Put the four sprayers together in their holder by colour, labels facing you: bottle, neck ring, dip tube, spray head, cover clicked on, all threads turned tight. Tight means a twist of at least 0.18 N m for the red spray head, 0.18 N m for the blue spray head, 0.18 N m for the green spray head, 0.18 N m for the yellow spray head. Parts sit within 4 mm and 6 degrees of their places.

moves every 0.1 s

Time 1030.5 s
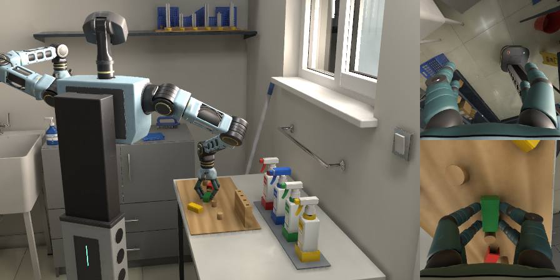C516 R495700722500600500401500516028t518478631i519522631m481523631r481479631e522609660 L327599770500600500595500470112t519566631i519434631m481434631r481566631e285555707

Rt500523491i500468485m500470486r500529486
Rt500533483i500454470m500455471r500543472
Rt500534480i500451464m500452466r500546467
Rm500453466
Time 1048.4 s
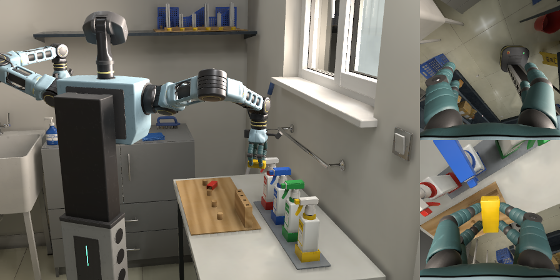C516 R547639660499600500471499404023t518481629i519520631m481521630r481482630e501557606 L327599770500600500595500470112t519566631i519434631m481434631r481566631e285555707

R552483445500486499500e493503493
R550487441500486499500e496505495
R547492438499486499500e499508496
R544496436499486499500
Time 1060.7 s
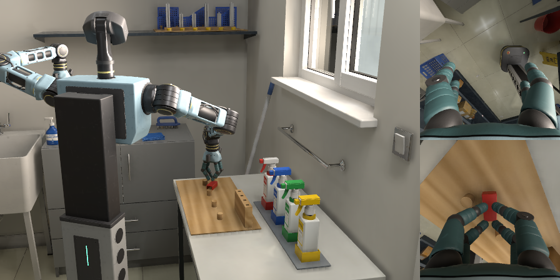C516 R501692757500600500591500458005t518489631i519511631m481511631r481490631e515607688 L327599770500600500595500470112t519566631i519434631m481434631r481566631e285555707

R501499498
hold
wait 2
R500501499
R500503499500499500500
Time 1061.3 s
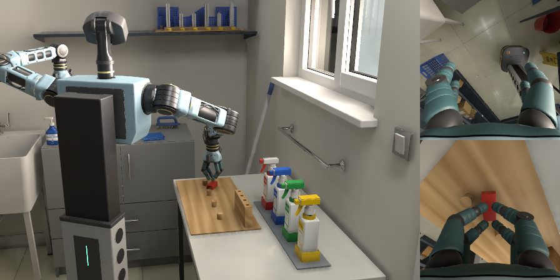C516 R501692757500600500591500458005t518489631i519511631m481511631r481490631e515607687 L327599770500600500595500470112t519566631i519434631m481434631r481566631e285555707

R500505499
R500506499
R500506499500499500500
R500506499
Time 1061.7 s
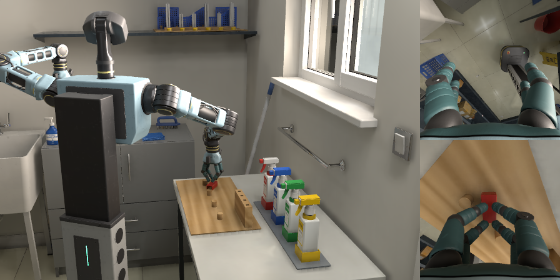C516 R501694757500600500591500459005t518489631i519511631m481511631r481490631e514608688 L327599770500600500595500470112t519566631i519434631m481434631r481566631e285555707

R500506499
R500506499
R500505499
R500504499
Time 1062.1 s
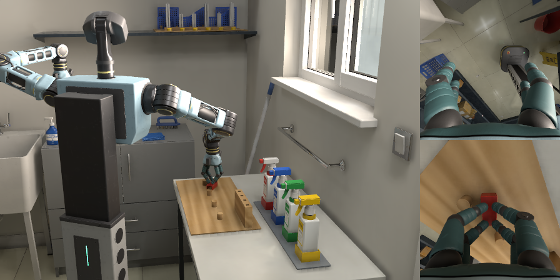C516 R501696757500600500591500459005t518489631i519511631m481511631r481490631e513609689 L327599770500600500595500470112t519566631i519434631m481434631r481566631e285555707

R500503499
R500503499
R500499499
hold
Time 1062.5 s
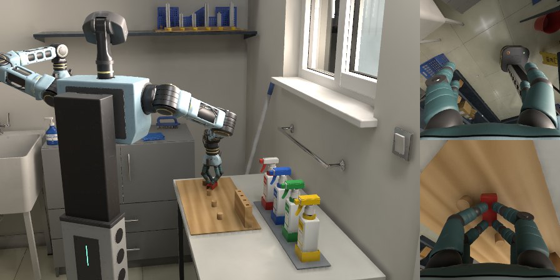C516 R501696757500600500591500459005t518489631i519510631m481511631r481490631e513609689 L326599770500600500595500470112t519566631i519434631m481434631r481566631e285555707

hold
hold
hold
hold
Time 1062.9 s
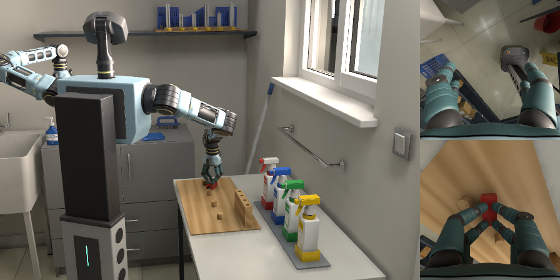C516 R501696757500600500591500459005t518489631i519510631m481511631r481490631e513609689 L327599770500600500595500470112t519566631i519434631m481434631r481566631e285555707

R502500499
R504501499
R507501500
R509501501
